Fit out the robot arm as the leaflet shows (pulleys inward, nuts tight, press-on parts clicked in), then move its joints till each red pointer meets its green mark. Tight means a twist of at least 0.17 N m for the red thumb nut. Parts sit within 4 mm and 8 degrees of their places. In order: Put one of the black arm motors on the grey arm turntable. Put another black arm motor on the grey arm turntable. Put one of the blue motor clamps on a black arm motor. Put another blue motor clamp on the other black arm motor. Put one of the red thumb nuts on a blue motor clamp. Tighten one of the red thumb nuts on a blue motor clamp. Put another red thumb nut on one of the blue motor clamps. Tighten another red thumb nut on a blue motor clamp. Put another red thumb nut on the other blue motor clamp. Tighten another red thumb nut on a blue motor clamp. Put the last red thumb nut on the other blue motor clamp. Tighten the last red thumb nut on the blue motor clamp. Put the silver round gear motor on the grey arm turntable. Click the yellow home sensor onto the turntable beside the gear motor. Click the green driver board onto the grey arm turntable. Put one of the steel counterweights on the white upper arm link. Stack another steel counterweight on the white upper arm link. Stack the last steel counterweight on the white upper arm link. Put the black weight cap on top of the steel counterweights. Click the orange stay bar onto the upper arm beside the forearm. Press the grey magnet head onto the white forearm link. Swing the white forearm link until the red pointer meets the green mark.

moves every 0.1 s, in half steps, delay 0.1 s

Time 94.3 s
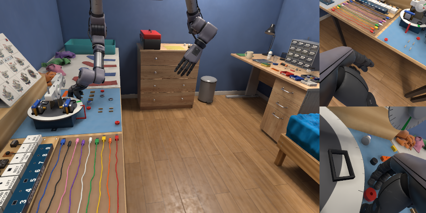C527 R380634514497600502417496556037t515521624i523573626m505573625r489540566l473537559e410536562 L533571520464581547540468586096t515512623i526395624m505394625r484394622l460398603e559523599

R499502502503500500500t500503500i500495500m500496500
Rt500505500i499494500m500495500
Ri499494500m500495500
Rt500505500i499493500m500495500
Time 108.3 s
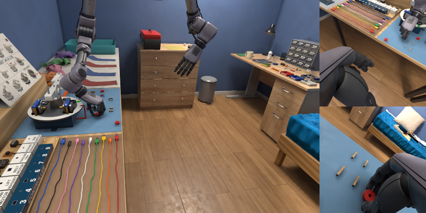C527 R420634485504600500598496519020t515524625i522560626m505558625r489540566l473537560e398538541 L533571520464581547540468586096t515512623i526395624m505394625r484394622l460398603e559523599

Rt502523493i499492497m500491496
Ri499491497r500500497
Rt501520494m500491496r500500497l500500498
Rl500500498
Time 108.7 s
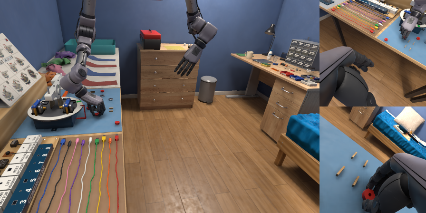C527 R420634485504600500598496519016t515528625i522560625m505557625r489540563l473537557e398538541 L533571520464581547540468586096t515512623i526395624m505394625r484394622l460398603e559523599

Rr500500497l500500498
Rr500500497l500500498
R502490501
R502468501r500501497l500501498
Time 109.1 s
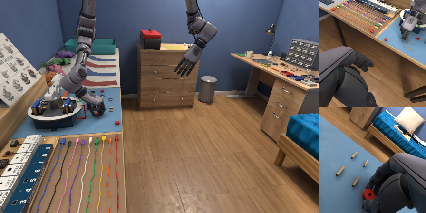C527 R421634486504600500598496519016t515528625i522560625m505557625r489540559l473537554e398538541 L533571520464581547540468586096t515512623i526395624m505394625r484394622l460398603e559523599

R500448497t501514497i499493498m500493497l500501498
R496438492t501515497i499492498
R487432478499496502500t501517495i499491497m500492496r500501499l500501499
R472428460499492504500t501519495m500491496
